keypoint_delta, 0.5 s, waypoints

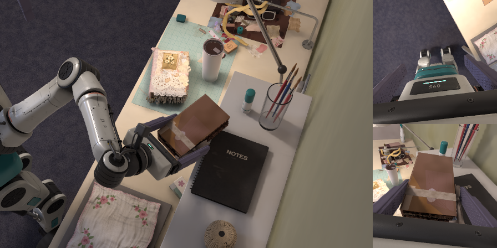R 33 1039 517, 64 51 58, 67 0 -74, 107. L -445 982 892, 0 100 0, 69 0 -73, 128. Camera 1621, 2 88 47, 100 -3 0

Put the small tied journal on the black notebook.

R515500469485498500488498530 L500500500
